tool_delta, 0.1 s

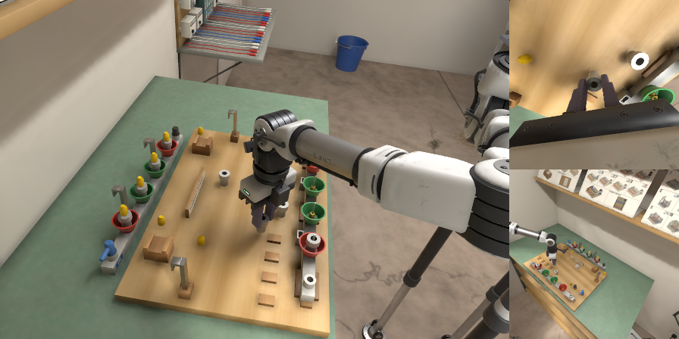R 68 578 532, 0 100 0, 76 0 65, 25. Base. Camera 652, 6 64 77, 100 -9 0

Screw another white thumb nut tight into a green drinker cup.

R493514480500500464493
